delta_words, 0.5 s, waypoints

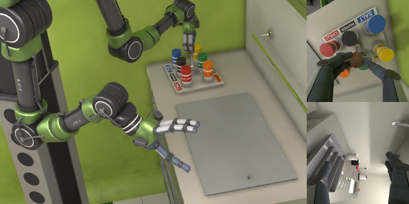R 4 841 1000, 91 20 -36, 19 -98 -8, 126, tips 0 -75 146, 12 74 147, -12 74 147. L 56 1099 1995, 0 100 -1, 33 1 94, 21, tips 0 18 142, 12 -20 146, -12 -19 145. Base. Camera 1246, -6 57 82, 99 10 0

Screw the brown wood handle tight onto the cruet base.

R left 1 near 1 tipaway 0 L left 3 up 1 ccw 42 open 4t500502500i500498500m500498500 B500501500
